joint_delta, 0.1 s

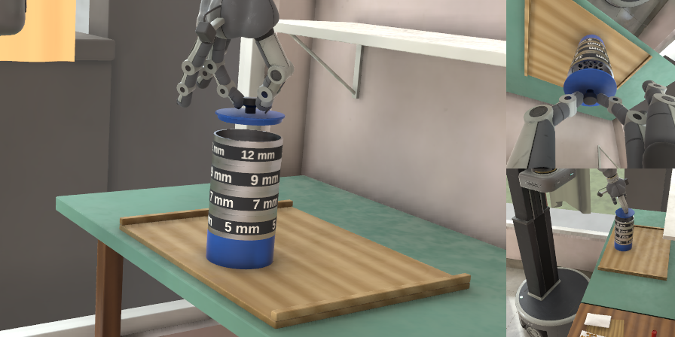R joints 25 26 31 137 2 5 -134, 496 89 263, 27 23 -93, -65 76 0, 21, tips 0 -24 175, 30 98 175, 0 20 178, -30 104 173. Torso joints 946. Camera 96 -1085 427, 32 92 -22, 95 -32 7

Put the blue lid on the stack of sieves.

R495509493497500498503485t500505498i500500500m500492497r500504497
